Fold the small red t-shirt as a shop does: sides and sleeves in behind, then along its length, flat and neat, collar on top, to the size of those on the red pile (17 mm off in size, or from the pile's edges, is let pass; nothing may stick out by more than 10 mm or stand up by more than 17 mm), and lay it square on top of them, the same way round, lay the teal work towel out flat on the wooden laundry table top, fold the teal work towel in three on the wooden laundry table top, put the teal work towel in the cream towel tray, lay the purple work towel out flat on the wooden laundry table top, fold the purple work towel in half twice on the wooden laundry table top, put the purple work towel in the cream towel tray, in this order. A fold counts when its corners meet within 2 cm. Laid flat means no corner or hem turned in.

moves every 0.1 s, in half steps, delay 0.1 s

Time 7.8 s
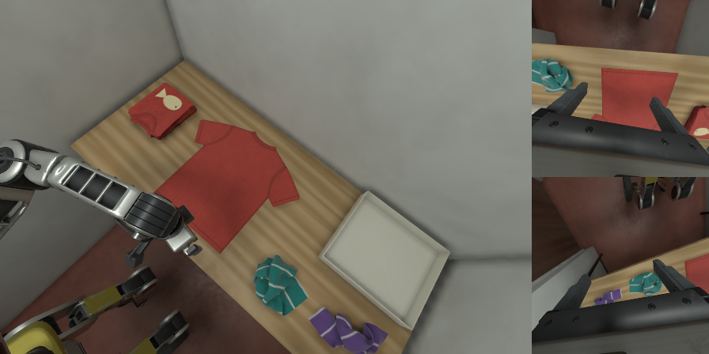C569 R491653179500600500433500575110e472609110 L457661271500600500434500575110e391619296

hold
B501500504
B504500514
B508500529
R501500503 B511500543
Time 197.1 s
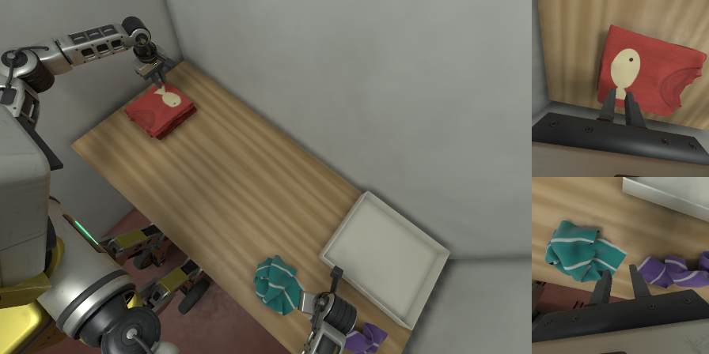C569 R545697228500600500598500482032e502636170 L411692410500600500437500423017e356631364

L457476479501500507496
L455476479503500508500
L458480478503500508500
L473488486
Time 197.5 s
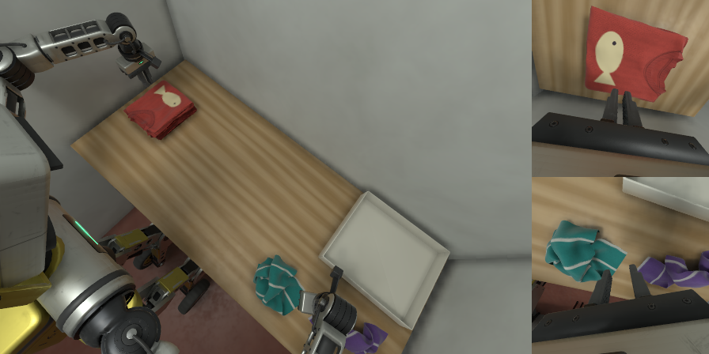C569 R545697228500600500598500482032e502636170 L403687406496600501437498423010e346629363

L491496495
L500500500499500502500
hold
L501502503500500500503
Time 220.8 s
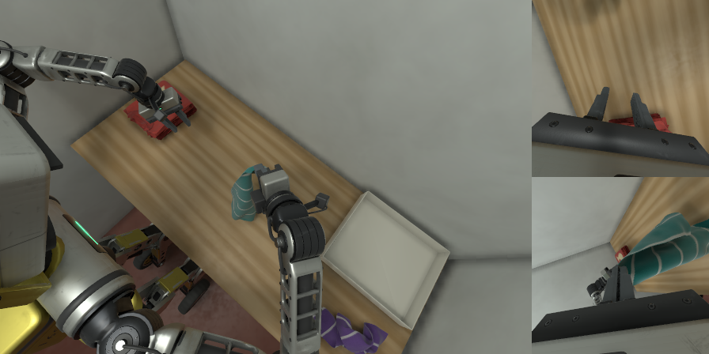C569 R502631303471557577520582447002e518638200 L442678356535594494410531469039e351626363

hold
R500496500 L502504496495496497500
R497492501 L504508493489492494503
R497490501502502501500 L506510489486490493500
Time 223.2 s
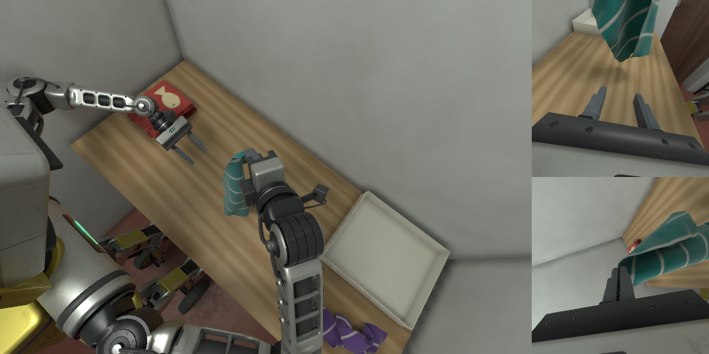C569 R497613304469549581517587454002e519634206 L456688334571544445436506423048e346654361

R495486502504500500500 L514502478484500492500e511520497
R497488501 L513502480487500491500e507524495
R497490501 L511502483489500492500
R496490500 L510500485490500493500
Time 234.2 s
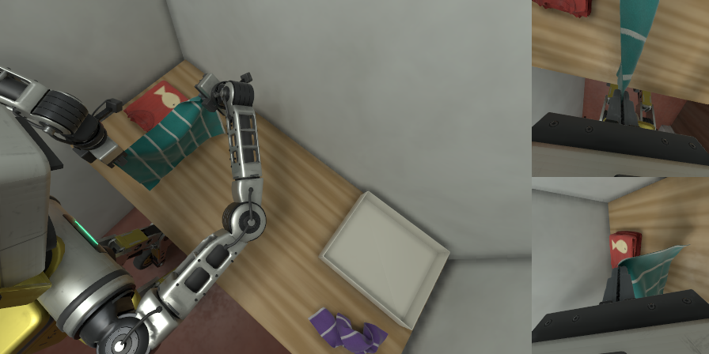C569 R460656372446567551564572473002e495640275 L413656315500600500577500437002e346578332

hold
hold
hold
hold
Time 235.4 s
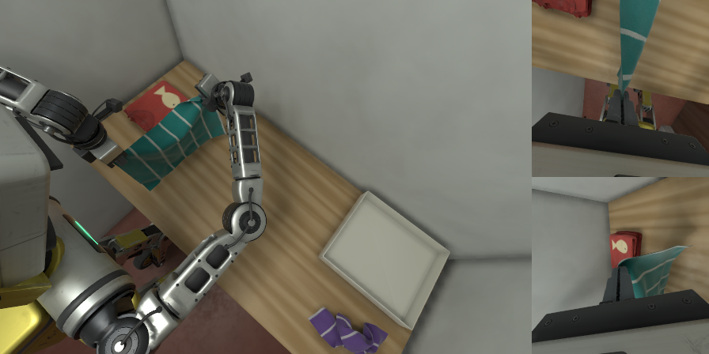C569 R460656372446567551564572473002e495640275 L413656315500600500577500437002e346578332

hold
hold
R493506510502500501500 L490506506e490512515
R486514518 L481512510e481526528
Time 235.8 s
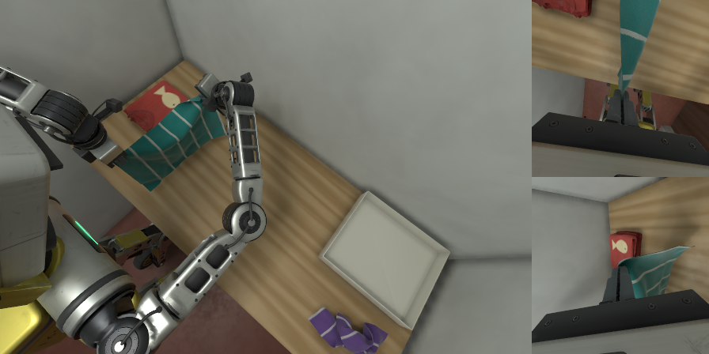C569 R460656372446567551564572473002e495640275 L413656315500600500577500437002e346578332

R482518522501500503500 L476518515e480534534
R483518520503500504500 L479518514e480536534
R487520516 L483520511e485536533
R491524513502500501500 L486524509e490534531
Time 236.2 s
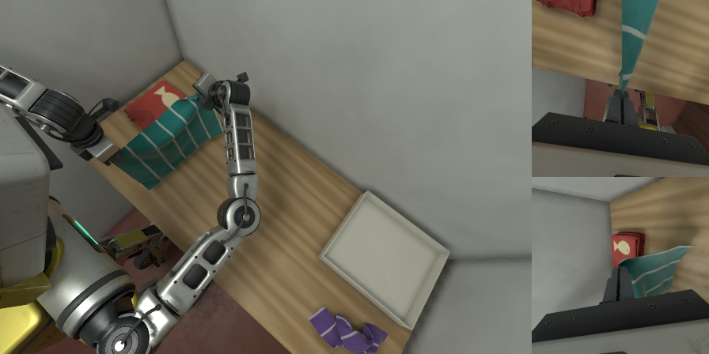C569 R457659376445565552562574474002e491642278 L408660318501600500577500437002e342585339

R497528510 L491528504e500530530
R503532504501500498500 L498532499e511524526
R508536497500498496500 L505536494e522514518
R513538493499496493500 L510538489e530502511
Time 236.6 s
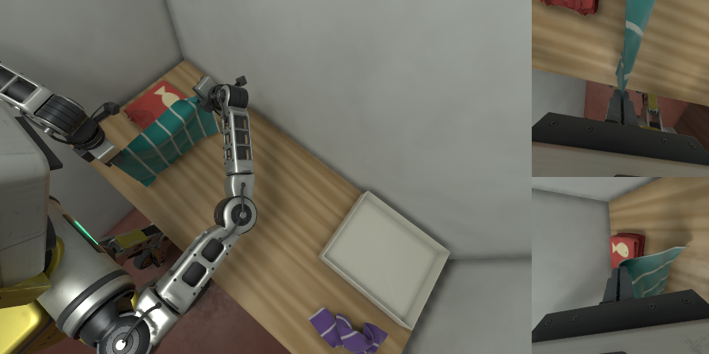C569 R456665378445565553562574474002e490645279 L406666319500600500577500437002e342591345

R518532487497496492500 L515532485e538494504
R524524481497496492500 L522522480e545488501
R533518472496496491500 L533516472e556484496
R540514467495496493500 L542514468e568482491
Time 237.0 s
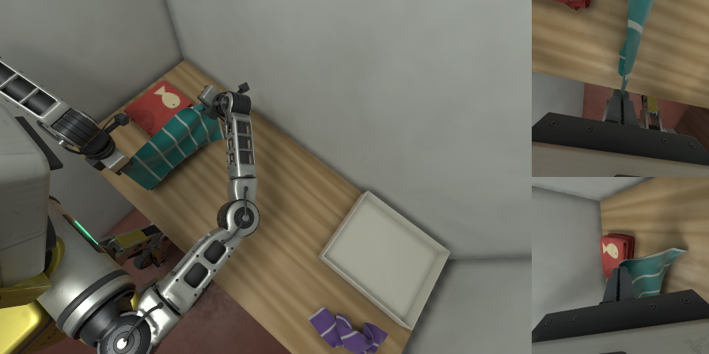C569 R459672376447568550567570475002e492647277 L410673316500600501577500437002e350590346

R545514462493494492500 L545514462e575482487
R546516461493494492500 L546516461e576486484
R545520462493494492500 L545520462e573492482
R543526466493494492500 L544524464498500499500e571498481
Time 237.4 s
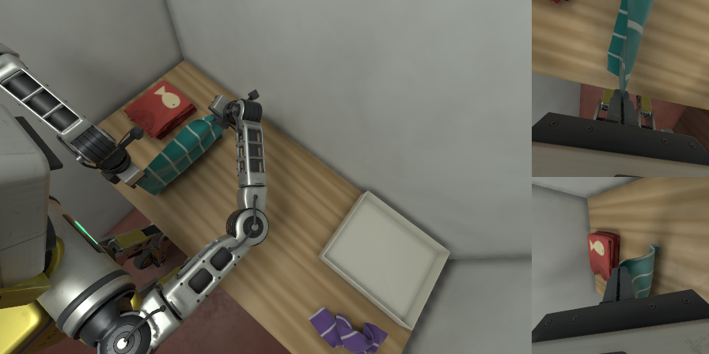C569 R469675368450574546572565475002e497648272 L419676308500600501577501437002e367587343

R540528467496494491500 L542528468e571500481
R540532467496492491500 L540532467
R541536465496492491500 L540536467
R540538467496492491500 L540538467
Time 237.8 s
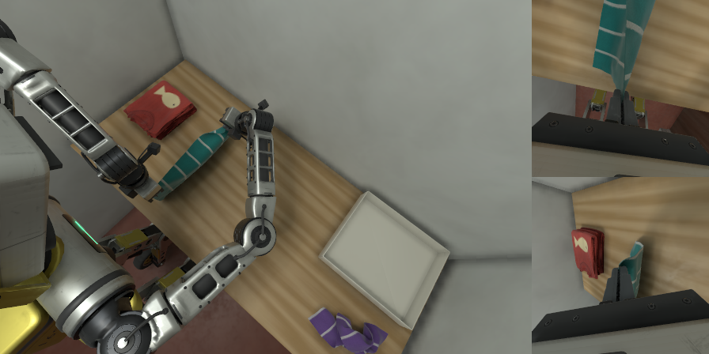C569 R478682360453578540577559476002e502649267 L428682301500600500577500437002e383587339

R540540467496492491500 L540538467
R542540468496492491500 L540540467
R542542468496490491500 L540542467
R541544465496490491500 L540544467500500500500
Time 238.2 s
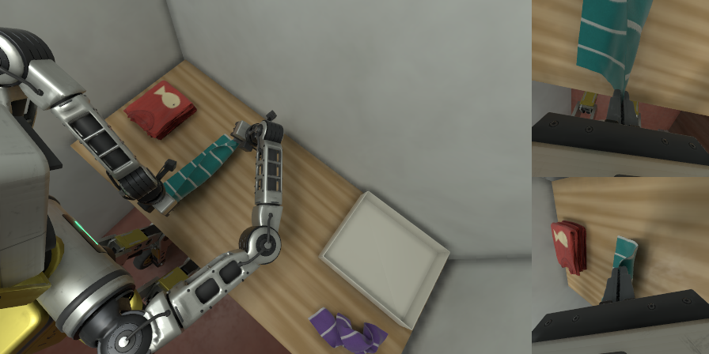C569 R487690353456583535582553479002e505652262 L437691293500600500577500437002e398590333

R540546467494488490500 L539546469502500501500
R540546467494488490500 L539546469504500502500
R536546469496488491500 L536544469504500502500
R536546469496488491500 L534544470503500504500e546554486
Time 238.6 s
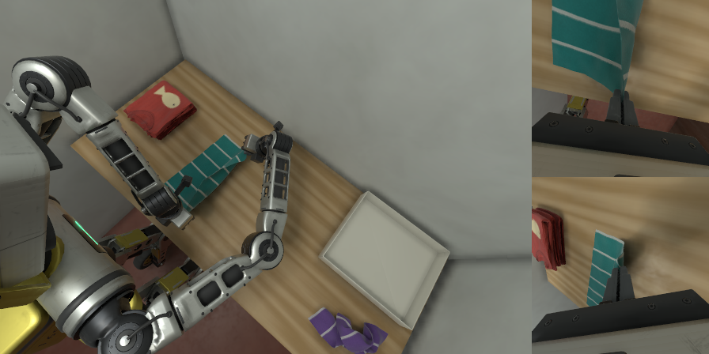C569 R495699347458586529587547484002e506654259 L445699287499600501577502437002e411597326

R535542471495488493500 L532540474e539566498
R534538475497490494500 L530536477501500503500e533560497
R528532476497490492500 L527532478504500502500e531556493
R526528477496490491500 L525530479505500503500e527556492
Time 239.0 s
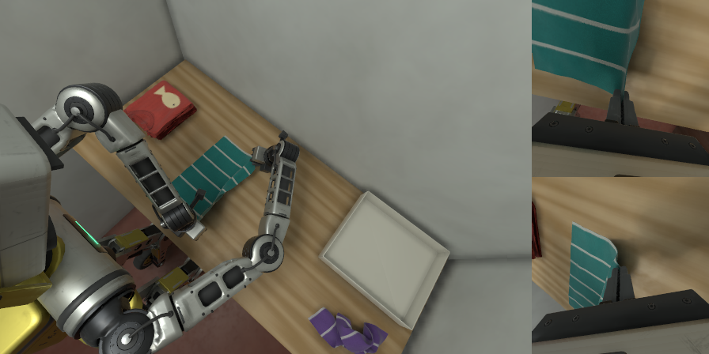C569 R503709340461590522591541491002e507657258 L453710281496600503577505437002e420610323

R524526481496492491500 L521528482503500504500e522554493
R521524482497492494500 L520524483503500504500e519554494
R520520483498492495500 L520520483e514546494
R520518483498492495500 L517518484502500501500e513544493
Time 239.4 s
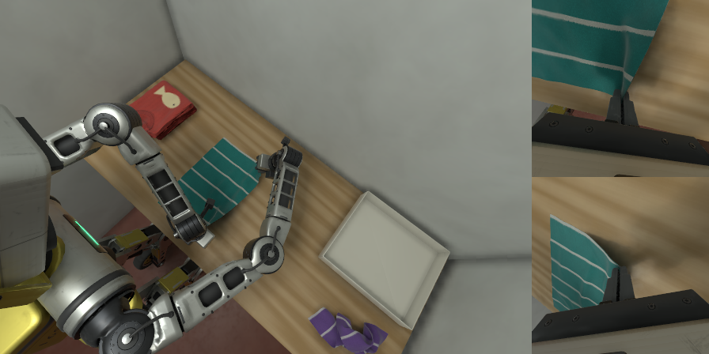C569 R508715336465592518593536495002e507658257 L457715277494600505577508437002e425622322

R519514485498494495500 L516512486e510538494
R516508486500496496500 L518508487e509530491
R516506486499496497500 L516508486e507524490
R516506486501496498500 L514506487e506526492
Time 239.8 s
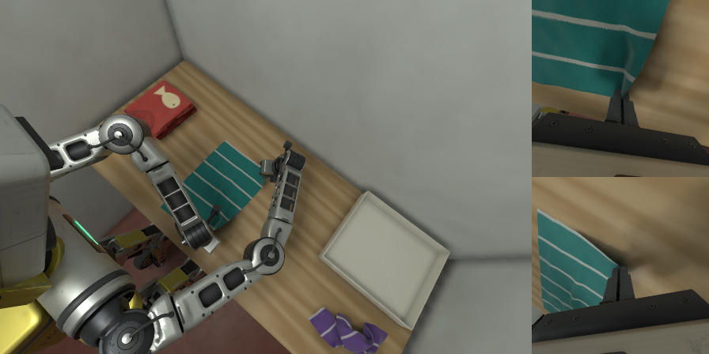C569 R512718332468594515595532500002e507658256 L462718273493600506577510437002e428630320

R515504490501496498500 L513504489e505530496
R512502490 L512502490e503534499
R507502495 L507502495
hold
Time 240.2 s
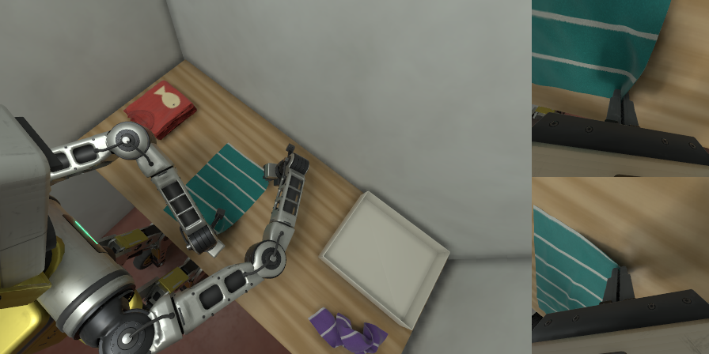C569 R515719330469594514595531502002e508658254 L464719271493600506577510437002e428636320

hold
hold
hold
R505500498500498500518 L505500496502500501518e501514498
R512500499500498500530 L509500491502500501530
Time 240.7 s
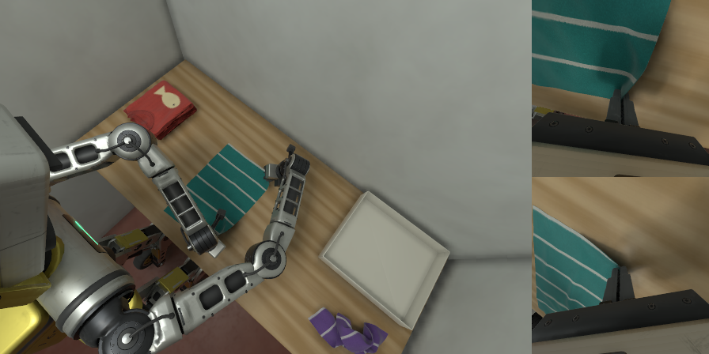C569 R516719329469594514595531502002e508658254 L465719270493600507577510437002e428637320

R516498499 L513502489e499542497
R517498502501500498505 L515500490500500500504e494556503
R517500502 L512500490e495558497
R515498501 L511498492e494552495
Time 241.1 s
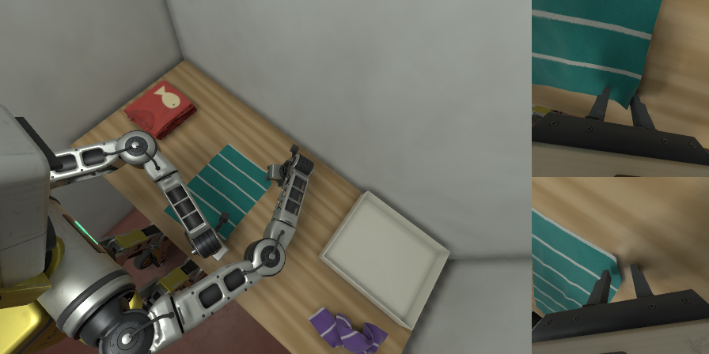C569 R519719329469594514595531503036e508658256 L467720268492599507577510437036e428645319

R512494499 L507496495e496534495
R504492500 L504494497e499512497
R502486501 L504484497e500500500
R503476499 L504476497e499496502
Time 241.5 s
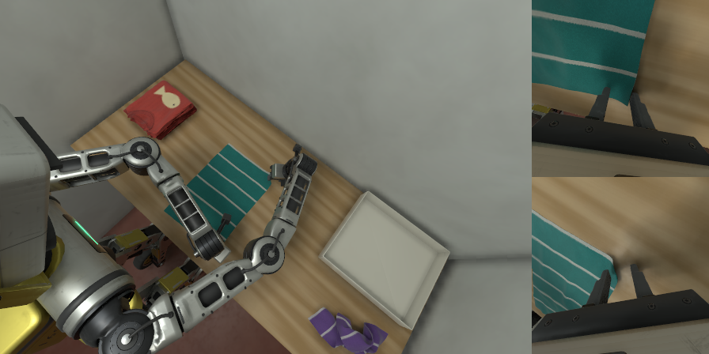C569 R521718329469594514595531503036e507657257 L469719267492599507577511437036e428653318

R503468499 L501470498
R502466501 L500466500
R500466500 L500466500
R498470499 L500470500
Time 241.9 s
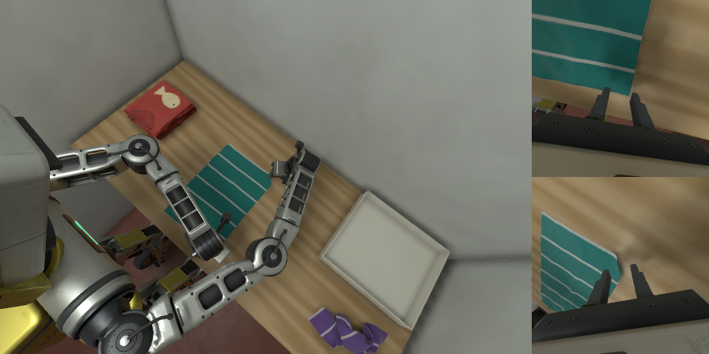C569 R522711329469594514595531503036e508654256 L469711267492599507577510437036e428651318

R500482500 L500482500
hold
hold
hold
hold
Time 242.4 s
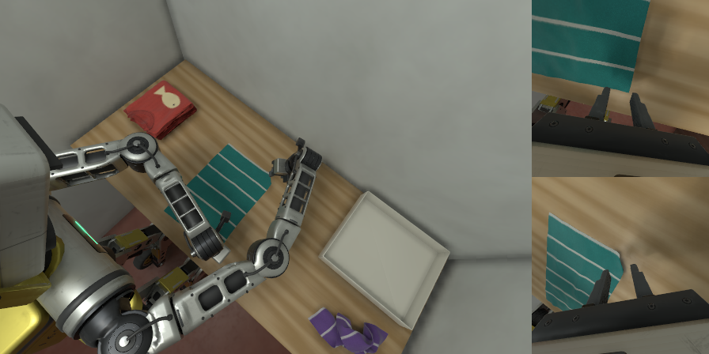C569 R522708329469594514595531503036e509652255 L469708267492599507577511437036e428648319

hold
hold
R498502499
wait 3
R496500500499500497500 L494498503498506499500
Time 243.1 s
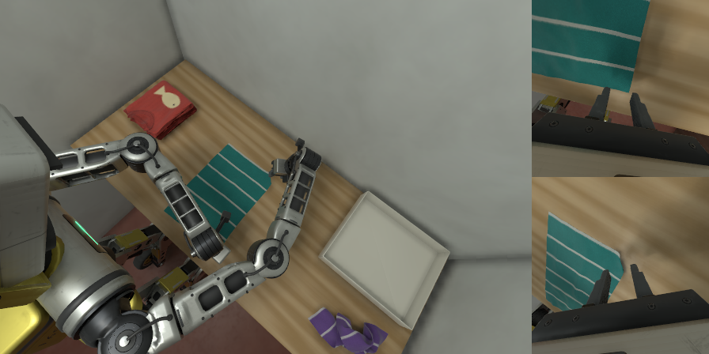C569 R522708329469594514595531503036e509652255 L469708267492599507577511437036e428649319

R491502500499500493500 L488494510497512501500
R487502500498500490500 L484492514497516501500
R485504499499498488497 L481492515498520499500
R484504501499498488500 L477490517496524498500
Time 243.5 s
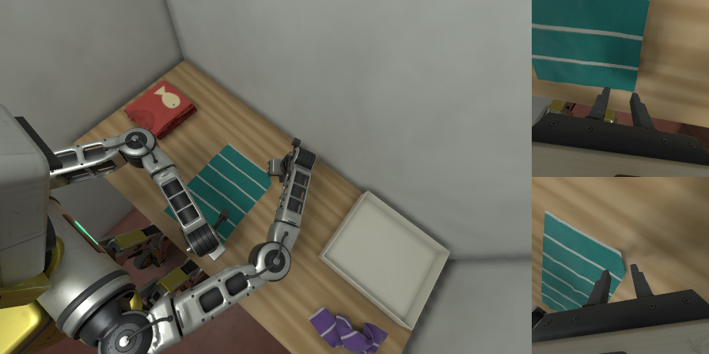C569 R520709329473595514596526503036e510652254 L467707268493600506572510431036e427648322

R482506500498498487500 L476490519496526500497
R479506500499498486500 L474490523497526501500
R480508499499498486500 L472490524497528501500
R481508497498498487500 L470490523496532500500
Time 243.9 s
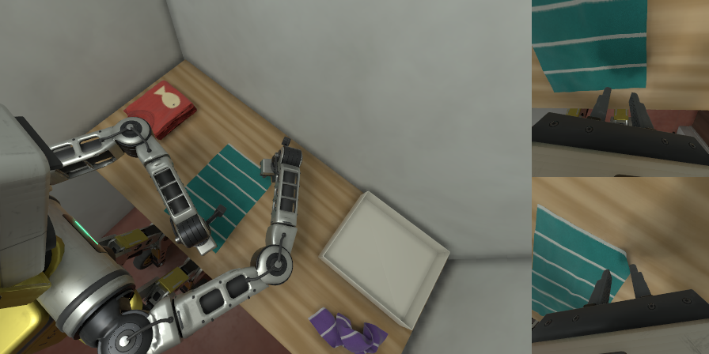C569 R515710329484598512599515504033e511652251 L461705273495600505555507417033e423647329

R482508500498496487500 L467492523496534500500
R484510501497496489500 L466492525496534498500
R485512499496498491500 L465494527498534499500
R488512498496498491500 L465496527498534499500
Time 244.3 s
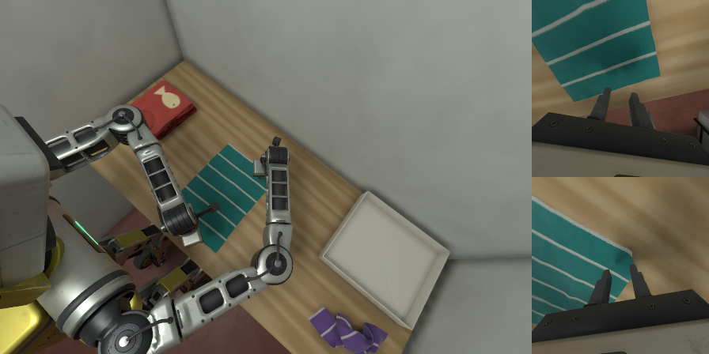C569 R512712329492599510600507506033e511652251 L455703278497600503535504407033e418646337

R489512499495498493497 L465498527497534501497
R491512500497498494500 L465498527497534501500
R491514500496498495500 L464500526498534499500
R492514498495498497500 L465500524498532499500
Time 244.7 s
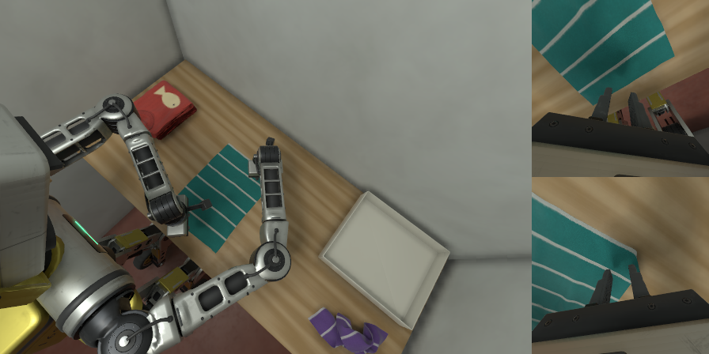C569 R510714328498600507600502507030e511653253 L448702284498600502510502401030e411645344

R496514500495498497500 L467500523498530499500
R496514500 L470500523498528499500
R496514500496498498500 L471500521498526499500
R498514499496500498500 L475500518498524499500
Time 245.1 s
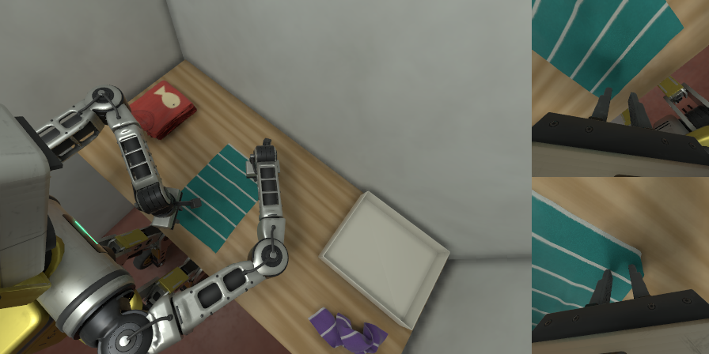C569 R508718328500600504600500509030e509654255 L440703289499600501487501401030e403644350

R498512499496500500500 L477500517498522499500
R498510499 L481500515500518500500
R497508501 L483500511500514500500
R500506500 L490500506500508500500
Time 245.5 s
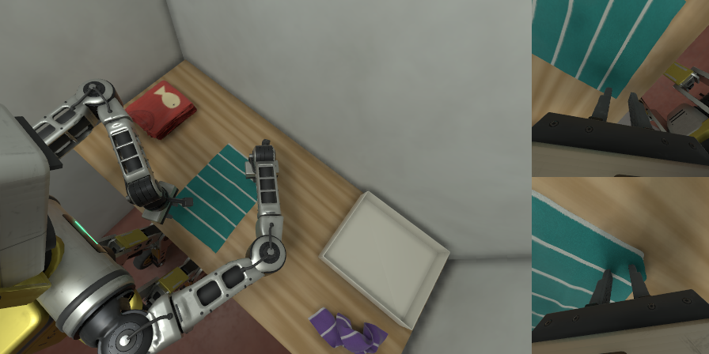C569 R508720328500600501600500509030e508655256 L435702293500600500470500404030e397644354

L496500503
hold
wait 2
R500502500
R500504500
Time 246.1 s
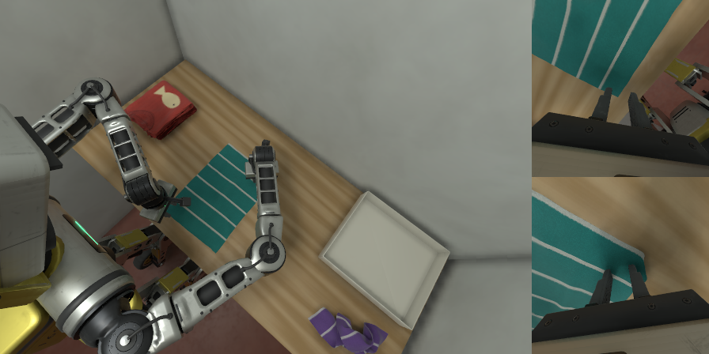C569 R508721328500600501600500509030e508655256 L434702293500600500467500406030e396644355

R500506500498500499500
hold
hold
R499504502500500500497
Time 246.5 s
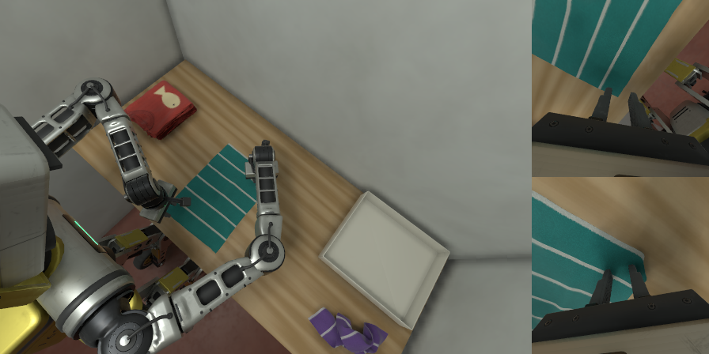C569 R508722328501600500600499509030e508655257 L434702293500600500467500406030e396644355

R496506500
R494506499499500502497
R494506499
R492506498500500500497
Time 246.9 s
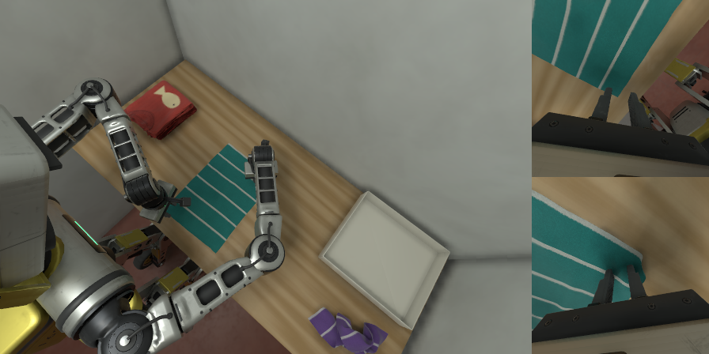C569 R507722328501600500600499509024e507655257 L434702293500600500467500406030e396644355

R490506497
R492506498499500502497
R494506499
R492508498499500502497
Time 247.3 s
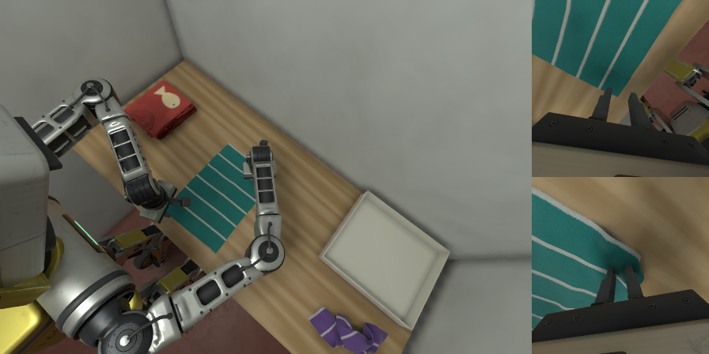C569 R506722328501600500600499509019e508655257 L434702293500600500467500406030e396644355

R492508498
R492506498500498500497
R492508498
R496508498499500502497
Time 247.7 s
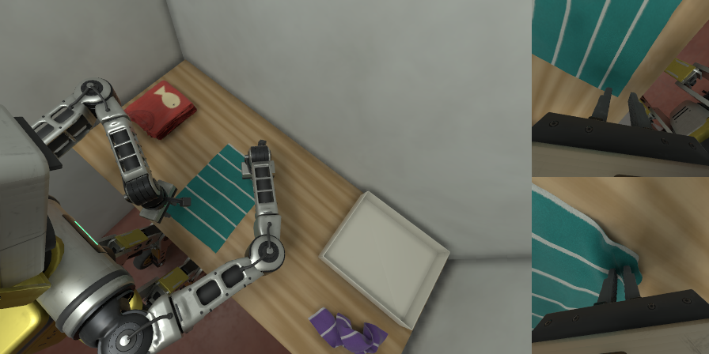C569 R505722328501600501600499509013e508656257 L434702293500600500467500406030e396644355

hold
R498508499499500502497
hold
R498506499500500500497
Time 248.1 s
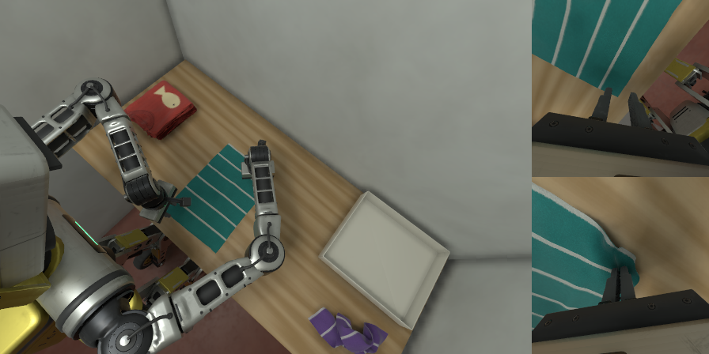C569 R505722328500600500600500509004e508656257 L434702293500600500467500406030e396644355

hold
R499508497
R499508497499500502500
hold
R498506499499500502507
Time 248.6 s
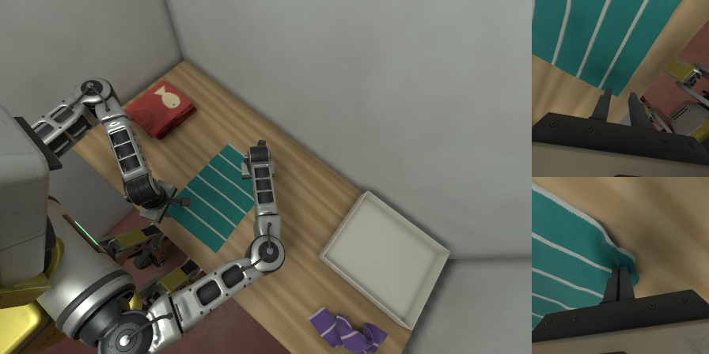C569 R505722328501600501600499509002e508656257 L434702293500600500467500406030e396644355

hold
hold
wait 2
R499500497500500496500
R499490497499498488500
